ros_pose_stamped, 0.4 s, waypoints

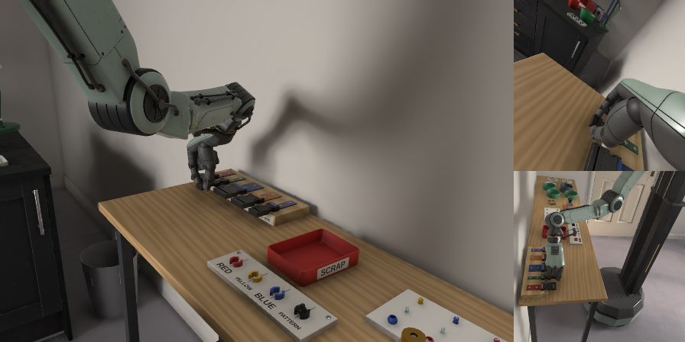R 587 347 44, 0 0 -100, 7 100 0, 11, tips 20 36 148, 21 77 149, 8 54 75, -13 52 67. Camera 9 -523 437, 63 71 -33, 76 -65 3
pose: {position: {x: 0.5865, y: 0.3465, z: 0.0443}, orientation: {x: 0.035, y: 0.999, z: 0.000, w: 0.000}}
gripper: {position: 0.0106}
thumb: {thumb_x: 0.0197, thumb_y: 0.0361, thumb_z: 0.1476}
index: {index_x: 0.0212, index_y: 0.0775, index_z: 0.1494}
middle: {middle_x: 0.0083, middle_y: 0.0542, middle_z: 0.0754}
ring: {ring_x: -0.0135, ring_y: 0.0522, ring_z: 0.0669}

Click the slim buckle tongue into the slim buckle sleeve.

pose: {position: {x: 0.5920, y: 0.3461, z: 0.0449}, orientation: {x: 0.035, y: 0.999, z: 0.001, w: 0.001}}
gripper: {position: 0.0000}
thumb: {thumb_x: 0.0227, thumb_y: 0.0561, thumb_z: 0.1416}
index: {index_x: 0.0242, index_y: 0.0575, index_z: 0.1424}
middle: {middle_x: 0.0083, middle_y: 0.0534, middle_z: 0.0760}
ring: {ring_x: -0.0135, ring_y: 0.0512, ring_z: 0.0679}
